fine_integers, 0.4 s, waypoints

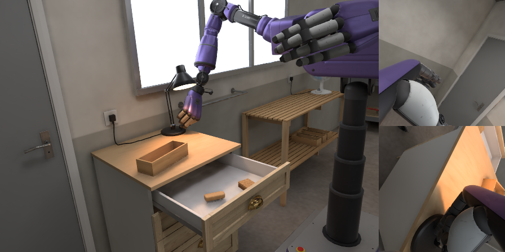R 448 -884 171, 32 -65 -69, 47 74 -48, 0, tips 37 77 140, 31 79 216, 11 76 130, -17 70 116, -38 68 104. L 728 28 679, 11 -91 -39, -99 -9 -8, 168, tips 26 18 216, 37 -182 218, 7 -183 219, -22 -184 213, -49 -181 180. Camera 1554 448 710, -63 -71 -30, -73 68 -7
44824,-88399,17136,4874,24706,-8500,0,3665,7707,14037,3083,7930,21642,1093,7637,13024,-1742,7007,11593,-3843,6768,10400,72828,2791,67923,15626,-14992,11090,16800,2622,1847,21620,3686,-18235,21831,697,-18293,21925,-2192,-18398,21274,-4911,-18075,18002

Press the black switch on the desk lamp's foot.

44556,-88067,17651,4843,24769,-8394,0,3628,7682,13999,2980,8764,21939,1094,7646,13025,-1709,6991,11631,-3839,6768,10390,72782,2693,67933,15613,-15003,11093,16800,2618,1846,21620,3688,-18232,21832,697,-18291,21926,-2195,-18398,21274,-4912,-18073,18003
